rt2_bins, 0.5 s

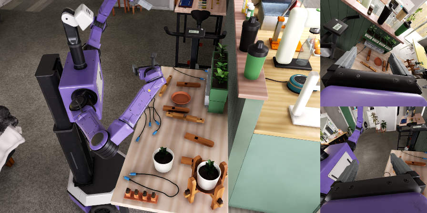R 378 -101 364, -16 95 -27, 99 16 -4, 94. L 444 361 469, 82 -29 -48, -14 -93 33, 94. Base. Camera 334 -1178 1086, 8 73 -68, 99 -12 -1

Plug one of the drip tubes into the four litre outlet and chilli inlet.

0 128 128 128 128 128 128 0 128 128 128 128 128 128 0 174 131 160
